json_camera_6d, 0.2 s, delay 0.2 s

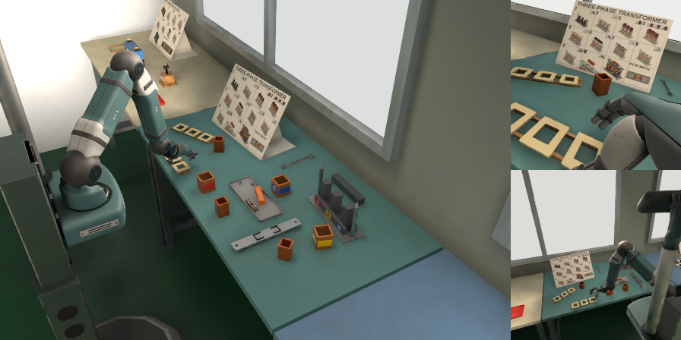R -313 -43 1920, -25 48 84, 84 -32 43, 68, tips 15 6 124, 24 89 126, 6 90 125. Base. Camera 1994, -1 -81 -59
{"arm": {"position": [-0.313, -0.043, 1.920], "rotation": [-0.477, -0.817, 0.322, 0.842, -0.321, 0.433], "gripper": 0.068, "thumb": [0.015, 0.006, 0.124], "index": [0.024, 0.089, 0.126], "middle": [0.006, 0.090, 0.125]}, "base": [0.000, 0.000, 0.000]}

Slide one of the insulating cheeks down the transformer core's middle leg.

{"arm": {"position": [-0.311, -0.019, 1.937], "rotation": [-0.477, -0.817, 0.324, 0.843, -0.321, 0.431], "gripper": 0.070, "thumb": [0.015, 0.004, 0.124], "index": [0.024, 0.090, 0.126], "middle": [0.006, 0.089, 0.125]}, "base": [0.000, 0.000, 0.000]}
